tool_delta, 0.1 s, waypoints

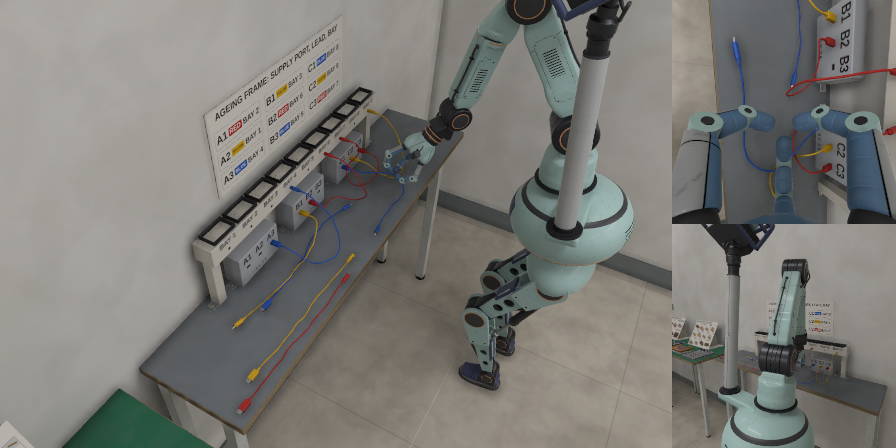R 167 1046 1314, -64 76 -10, -48 -30 83, 21, tips 0 -19 133, 16 9 132, -16 9 132. Base. Camera 1178, 0 69 72, 100 0 0

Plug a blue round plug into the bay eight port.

R499479510517504478501i501500500m500500500 B500500500
